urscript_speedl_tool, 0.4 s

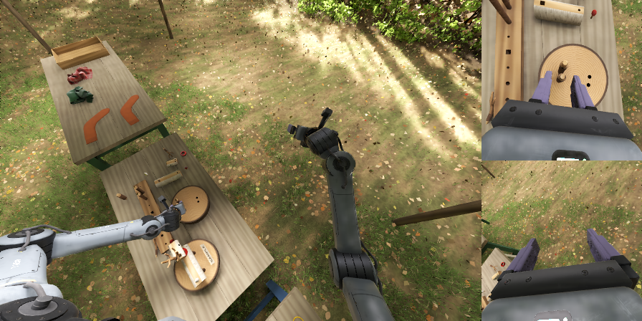R 259 527 453, 6 64 77, 98 13 -18, 94. L -342 868 222, -25 82 51, 90 1 44, 38. Base. Head 17 60. Camera 1766, 0 87 50, 100 0 0

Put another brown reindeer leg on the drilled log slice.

speedl(in_tool([0.000, 0.000, 0.000, 0.00, 0.00, 0.00]), a=5) # right
rq_move(0) # right
speedl(in_tool([0.127, -0.110, -0.036, 0.17, 0.05, -0.23]), a=5) # left
rq_move(151) # left
set_base([0.000, 0.000, 0.000])
set_head([0.00, 0.00])
